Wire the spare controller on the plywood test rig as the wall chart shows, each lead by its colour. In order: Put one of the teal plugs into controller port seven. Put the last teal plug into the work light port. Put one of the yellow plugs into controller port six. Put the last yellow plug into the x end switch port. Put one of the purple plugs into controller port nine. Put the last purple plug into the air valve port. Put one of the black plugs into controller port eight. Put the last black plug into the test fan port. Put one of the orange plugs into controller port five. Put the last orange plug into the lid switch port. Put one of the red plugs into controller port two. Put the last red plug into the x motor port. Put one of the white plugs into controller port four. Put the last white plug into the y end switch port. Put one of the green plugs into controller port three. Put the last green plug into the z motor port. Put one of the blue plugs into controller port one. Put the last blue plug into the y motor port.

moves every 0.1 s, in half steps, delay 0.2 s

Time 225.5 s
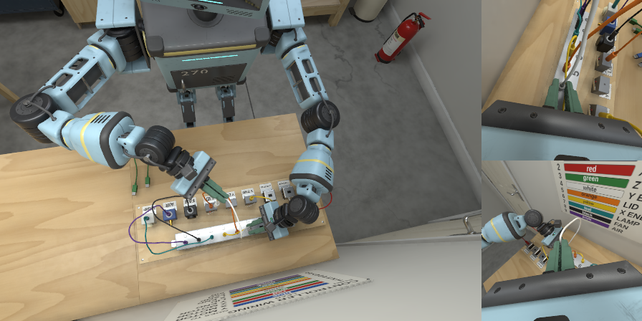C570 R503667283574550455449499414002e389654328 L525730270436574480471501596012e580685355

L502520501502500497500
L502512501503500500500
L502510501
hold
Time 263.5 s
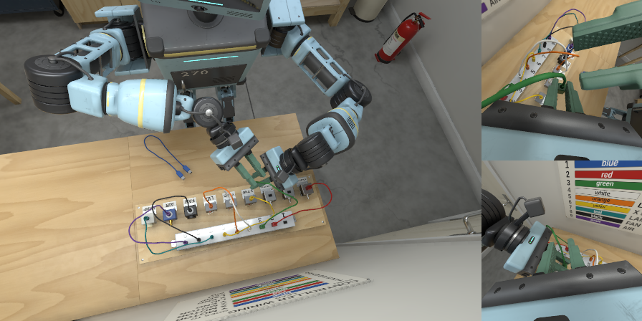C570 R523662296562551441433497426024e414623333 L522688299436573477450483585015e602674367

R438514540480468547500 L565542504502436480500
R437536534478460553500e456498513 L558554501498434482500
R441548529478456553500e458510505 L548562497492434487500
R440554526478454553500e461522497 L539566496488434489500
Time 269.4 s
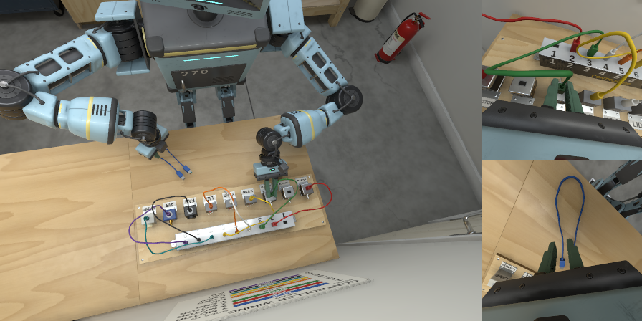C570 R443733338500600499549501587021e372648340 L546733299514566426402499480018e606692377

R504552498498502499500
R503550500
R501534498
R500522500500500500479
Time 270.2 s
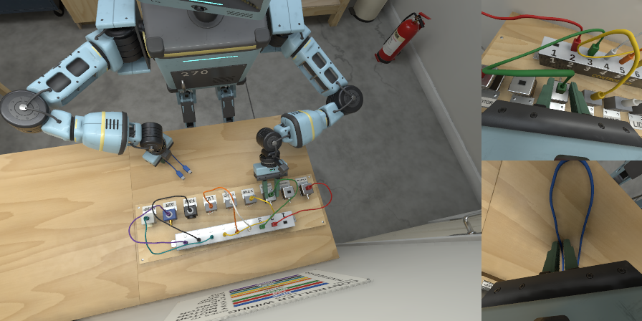C570 R444748337500600500551500586004e375659335 L546734299514566426402499480030e606692376

R500476500 L499496504
R500450500 L498490510
R502412501501506498500 L495482521
R503382500501512496500e472440534 L495478528
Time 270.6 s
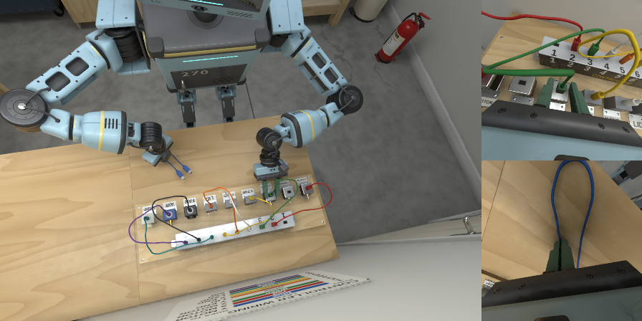C570 R444746337500600500551500586002e374658336 L546734299514566426402499480030e606692376

R503368500501522491500e465440544 L494474530
R504368501503534485500e460454550 L494474530e503492502
R507368500505544482500e462464551 L494476530e506492502
R507368500508548481500e466468549 L495476531
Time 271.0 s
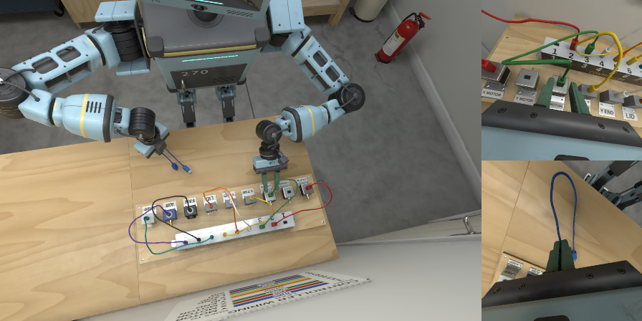C570 R444723337503600500558498581002e368647343 L545729305514566426402499480030e607690378

R507366497508550481500 L497470529
R508366499509550480500e480486532 L494474530501502498500
R510364500512548479500e488490521 L491474530505508496500
R508368499515548481500e497490508 L491478530511514495500
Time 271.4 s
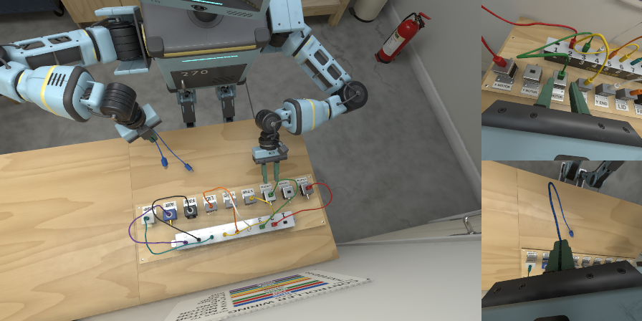C570 R445694337517598500582485556002e361640354 L544723311514566426402499480030e609688378

R512368496517548480500e506488499 L493478531513522495500
R517368497517548480500e513480495 L493476531516528494505
R521370495518546481500e525474486 L496474527516532494500
R527368492521546480500e534468480 L502470521516534494505
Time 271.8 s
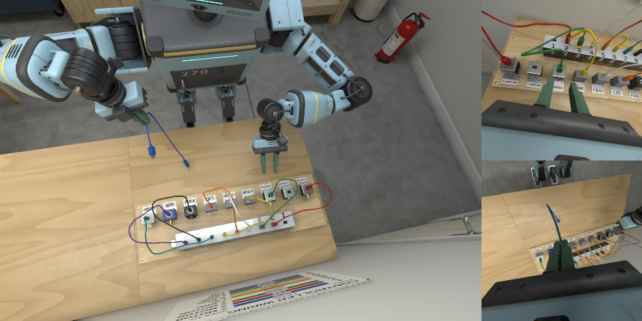C570 R447664337533594501592468521002e360638356 L542717318508570429400503491030e611683379

R542374488524546480500e547462472 L509470511515534496500
R560382484525544481500e557458467 L515470503515534496506
R582400474527542479500e570456463 L519472497514534498500
R601418468527542479500e579462460 L522472493510534500505
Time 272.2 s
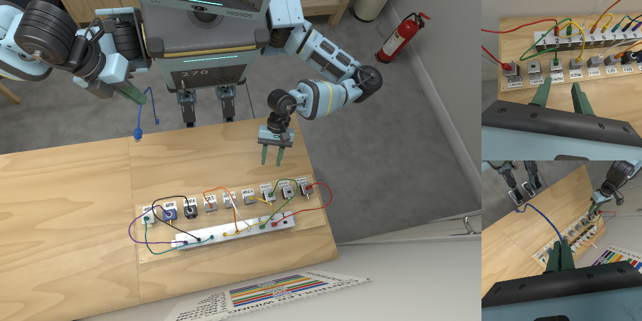C570 R453636336547588501587454482002e367631352 L542711323495578438402507516039e617676385

R618440463528542481500e584466464 L523474492508536499500
R627458462531542480500e583466472 L522472489507536500505
R631474460531542480500e579472477 L522472489506536502500
R632482458532540479500e581476478 L522472489506536502500
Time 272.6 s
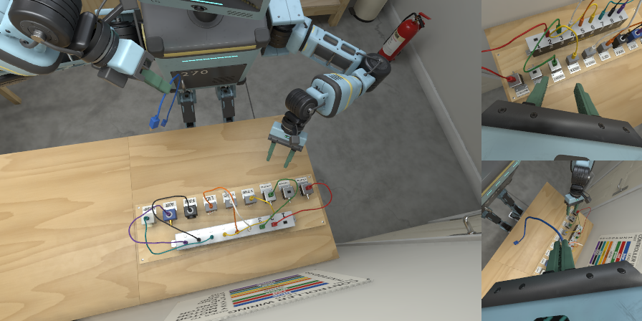C570 R473617330559580503569451447002e384622344 L547705321481583448409506542050e621670392

R633490456534538480500e584486478 L522476489505536503500
R631494455534536480500e585492479 L524476487502538504500
R624498459534534480500e580498483 L524476487499538504500
R613498464534532480500e577498488 L522474486499536504500
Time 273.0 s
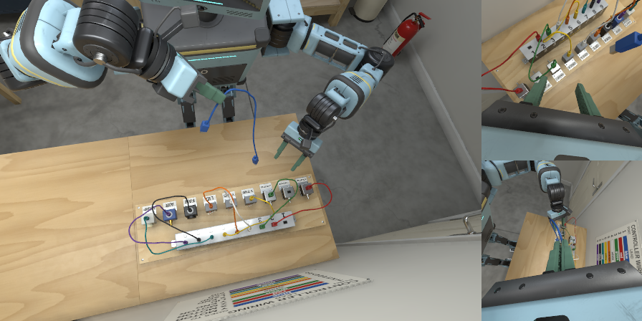C570 R501611322571570503543460419002e402616340 L552699319467585459424501564055e623668396

R599502467531526483500e570504490 L522476486498536506500
R588500471528522485500 L523474484497536508500
R576502475524520487500 L525476486496536509500
R564502479521516490500 L522476486495534511500
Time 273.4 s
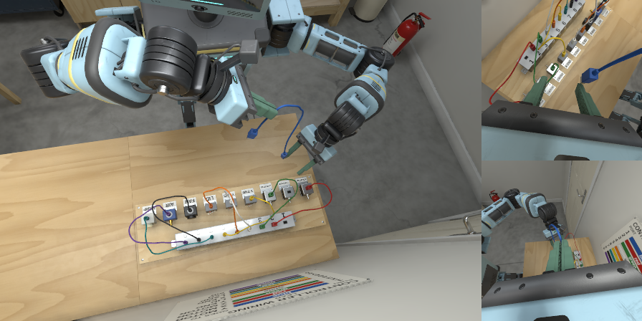C570 R526610315580559503519480404002e419616337 L557694316453583469444499583055e623668396

R549500483519512491500 L519476487495532511500
R538498488513510492500 L517480490493530510500
R526500491508506496500 L512486494494524508500
R515500496505504496500 L506492495495514507500
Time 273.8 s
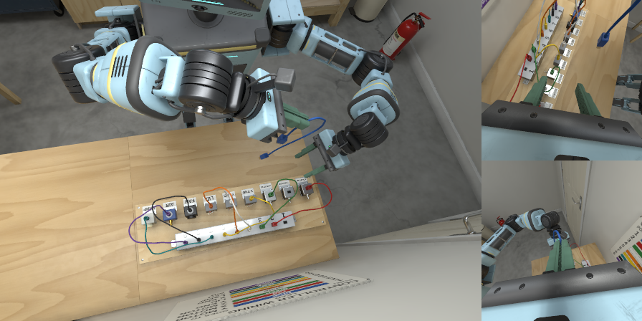C570 R540610310585553503506496400002e431618336 L562689313440578481467498594055e621669392

L502496497498506503500
hold
R500500500
hold
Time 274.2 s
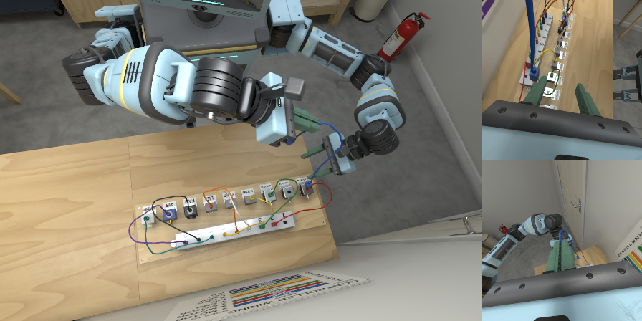C570 R544610309587550502503500400002e434619336 L563686312434574486479500598055e620670390

hold
hold
hold
hold
